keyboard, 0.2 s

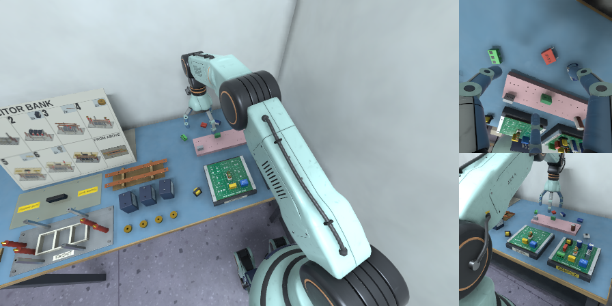R -112 621 552, 2 99 -17, 98 1 18, 120, tips 0 -68 147, 59 34 147, -59 34 147. Base. Camera 1490, 0 84 54, 100 0 0

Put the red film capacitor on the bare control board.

> a5 f2 w9 i3 e19 l2 x16 thumb 0 3 0 index -6 -3 0 middle 5 -3 0
